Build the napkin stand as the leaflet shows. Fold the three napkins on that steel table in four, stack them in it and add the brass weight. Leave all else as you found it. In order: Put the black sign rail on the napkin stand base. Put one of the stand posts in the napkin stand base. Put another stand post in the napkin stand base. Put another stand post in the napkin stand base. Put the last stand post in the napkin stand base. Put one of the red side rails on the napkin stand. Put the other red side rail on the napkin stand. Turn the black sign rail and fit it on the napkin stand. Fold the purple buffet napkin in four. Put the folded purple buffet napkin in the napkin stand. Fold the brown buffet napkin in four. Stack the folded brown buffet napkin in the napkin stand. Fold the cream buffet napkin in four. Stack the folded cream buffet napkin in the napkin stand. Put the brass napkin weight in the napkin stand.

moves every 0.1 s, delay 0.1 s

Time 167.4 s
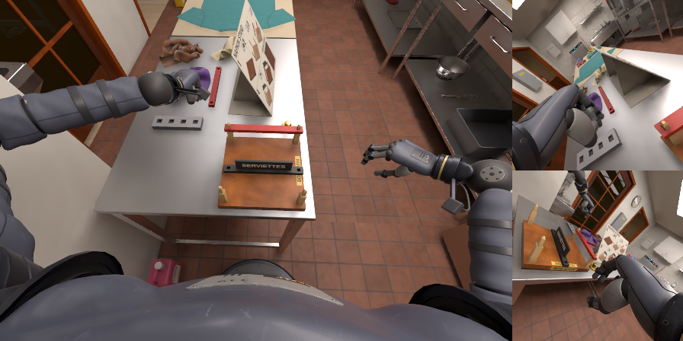C560 R581632326469591529433458561034t515522625i524571626m506572625r490540566l479539560e603621226 L452622387505595530484531406000t521455581i517452625m506457575r490460566l478461560e383568300 E505560

R500524500e498522500 L500524500e500522500
R500521500e500521500 L500521500e500521500
R500520500e501521500 L500520500e500521500
R500522499e500521500 L500521500e500521500
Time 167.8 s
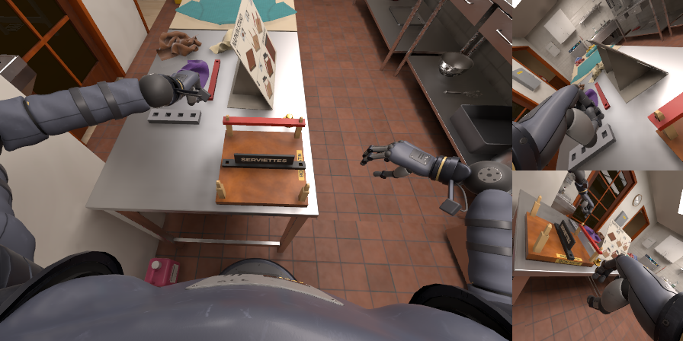C560 R581633326469591529433458561034t515522625i524571626m506572625r490540566l479539560e602620226 L452623387505595531484531406000t521455580i517452625m506457575r490460566l478461560e383568300 E505560

R500520500e500521500 L500520500e500520500
R500519500e501520501 L500519500e500520500
R500514500e502519501 L500514499e499518500
R500507500e502512501 L500507499e499510500
